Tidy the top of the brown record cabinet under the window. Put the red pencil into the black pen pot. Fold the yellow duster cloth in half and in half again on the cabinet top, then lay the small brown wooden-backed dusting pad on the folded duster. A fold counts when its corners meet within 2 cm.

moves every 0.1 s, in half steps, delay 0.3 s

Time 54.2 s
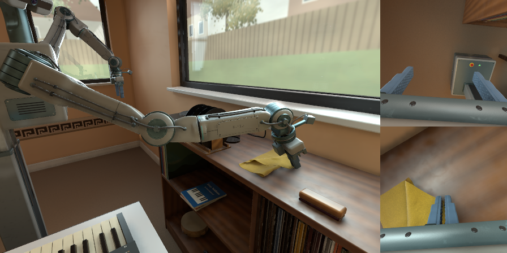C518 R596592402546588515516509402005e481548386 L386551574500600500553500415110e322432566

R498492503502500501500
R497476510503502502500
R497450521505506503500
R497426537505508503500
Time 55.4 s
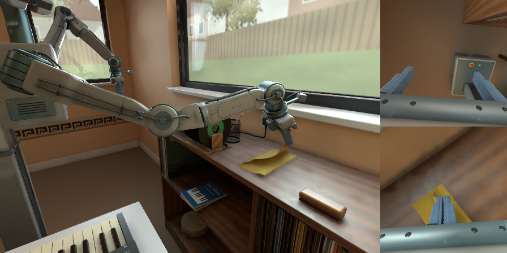C518 R596577420545588511507509401001e483544396 L386551574500600500553500415110e322432566

R496560553504508500500
R496550532
R496530516
hold
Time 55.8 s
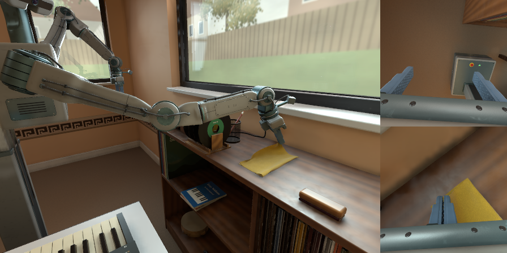C518 R596584434546588509502509400001e483544406 L386551574500600500553500415110e322432566

hold
hold
hold
R498498499
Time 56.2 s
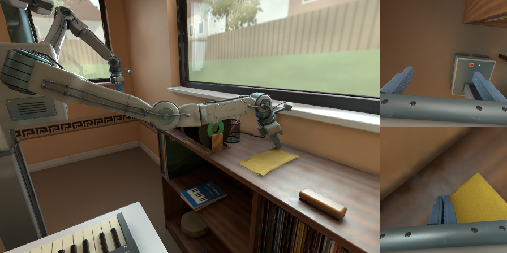C518 R595589437546588509500510400001e482544409 L386551574500600500553500415110e322432566

R498498499500500500525
hold
hold
hold
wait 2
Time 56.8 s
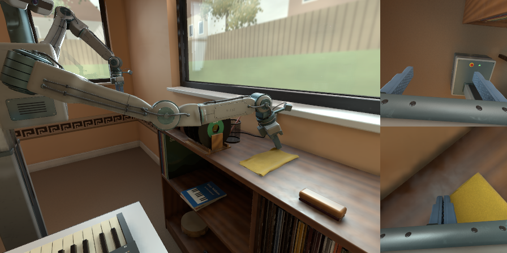C518 R596589437546588509500510400001e482544410 L386551574500600500553500415110e322432566

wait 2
R497494498
R497478498
R493462492500504500500
R475454463497522501500
R452458430492542502540
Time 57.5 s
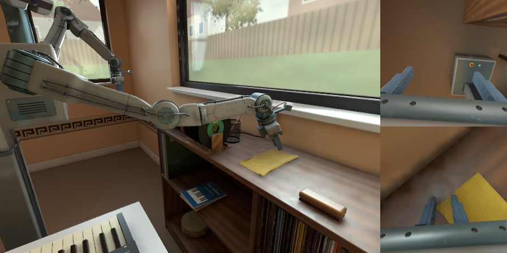C518 R596589437546588509500510400026e482544410 L386551574500600500553500415110e322432566

R430474396487562502540
R420488381486570501540
R428498395487562502540
R446500421490546501540
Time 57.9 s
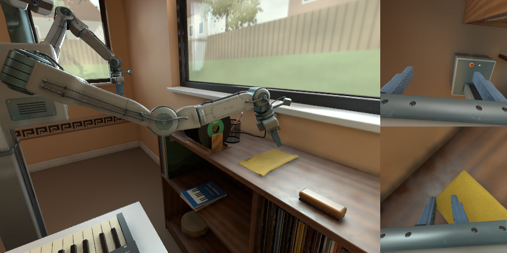C518 R591583431546589501487508401026e481548407 L386551574500600500553500415110e322432566

R468500455493528501529
hold
hold
hold
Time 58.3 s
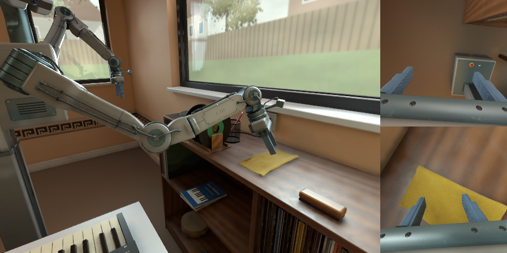C518 R582582416543589482459502409066e475559399 L386551574500600500553500415110e322432566

hold
hold
hold
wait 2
R499496497
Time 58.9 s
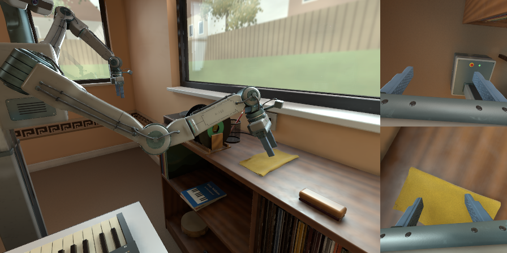C518 R580583413542588478453500412076e475561398 L386551574500600500553500415110e322432566

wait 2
R498508499
R497522498
R497538498
R497546498
R498542499
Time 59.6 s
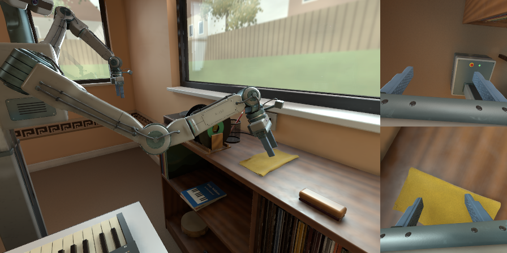C518 R580583413542588478453500412076e475561398 L386551574500600500553500415110e322432566

R498532499502498501500
R501518498500488500500
R505506496500474500500
R509500492500462500500
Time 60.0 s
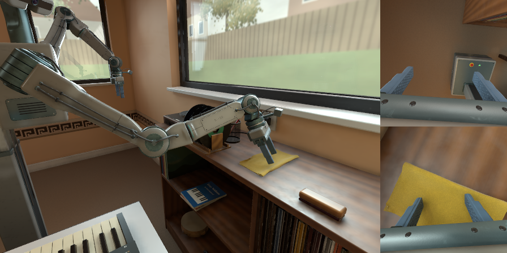C518 R580590413541588478453500412076e473563398 L386551574500600500553500415110e322432566

R513500489500452500500
R516500488500448500500
R515500490500446500500
R513500489500446500500
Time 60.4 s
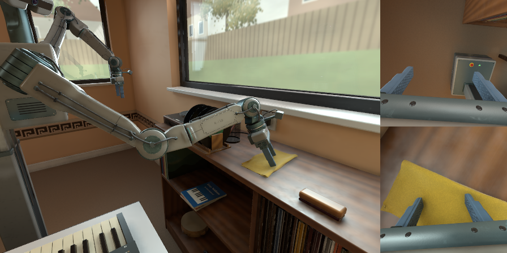C518 R581592413544588484466500406076e473564396 L386551574500600500553500415110e322432566

R513500489500446500500
R513500489500446500500
R514500487500446500500
R513500489502446501500
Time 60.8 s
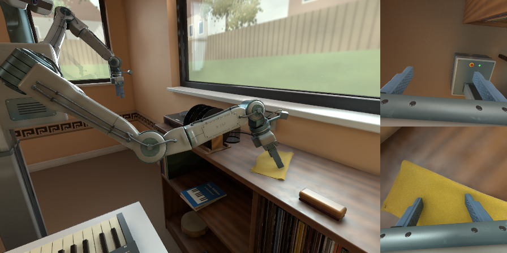C518 R583592411547588496492500400076e473564389 L386551574500600500553500415110e322432566

R514500487500444500500
R513500489500444500500
R513500489500446500500
R512500491500450500500
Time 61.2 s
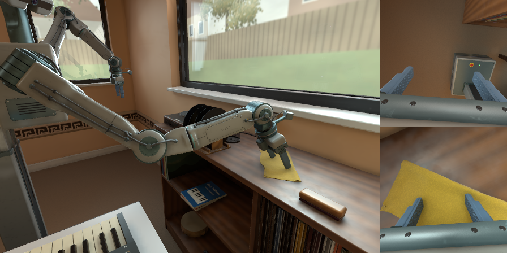C518 R586592410545588512525500403076e474561384 L386551574500600500553500415110e322432566

R509500492500458500500
R506500494500472500500
R502498497
R499488497500494500500
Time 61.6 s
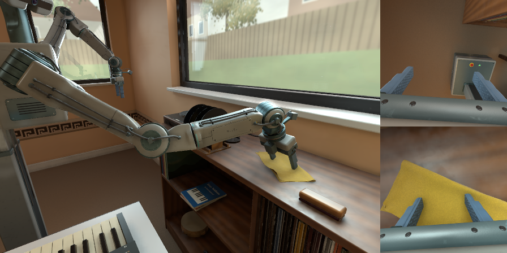C518 R588592408540588525553500415076e477556382 L386551574500600500553500415110e322432566

R495476502
R485464519495494504500
R469458542491488508460
R447466573483478518460
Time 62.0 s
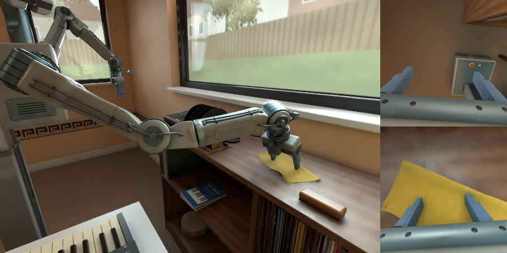C518 R589592407537588528561500420076e479553382 L386551574500600500553500415110e322432566

R430480596478470522460
R426490603476468526500
R431496594477470524500
R446496571483478518466
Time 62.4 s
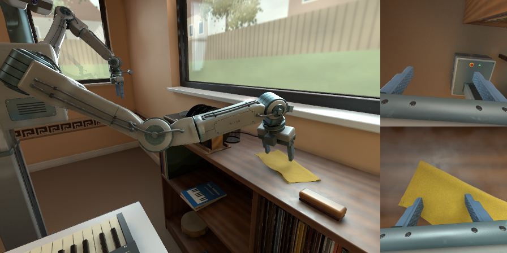C518 R584586414530592526566499425076e479552385 L386551574500600500553500415110e322432566

R461496549489484512500
R478496527
R489496512
R496498503499498502500
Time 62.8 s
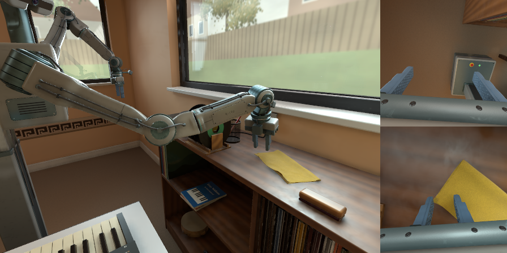C518 R574586429515597518577500437036e480552397 L386551574500600500553500415110e322432566

R498498499
hold
hold
hold
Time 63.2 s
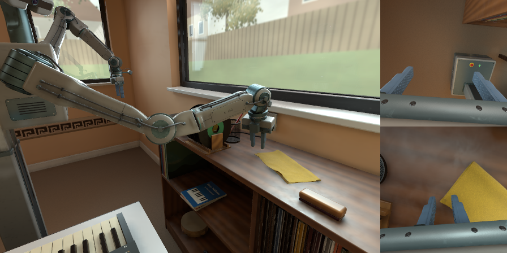C518 R572586432513598517579500439028e479552400 L386551574500600500553500415110e322432566

hold
R494510499
R492524498
R490534497
R492532498
hold
